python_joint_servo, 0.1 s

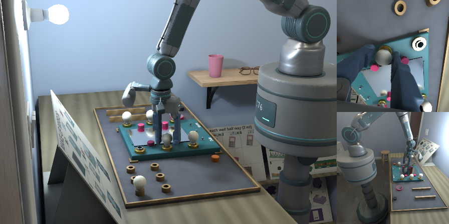R joints -5 52 105 0 23 128, 558 44 64, 0 0 -100, 83 -55 0, 45. Torso joints 356. Base. Camera 948 1399 663, -28 -90 -34, -96 29 1
arm.servo_j([-0.082, 0.901, 1.837, 0.007, 0.402, 2.229])
arm.gripper.move(0.045)
torso.move(0.356)
base.move(0.000, 0.000, 0.000)

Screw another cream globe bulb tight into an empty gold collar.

arm.servo_j([-0.099, 0.908, 1.819, 0.004, 0.415, 1.795])
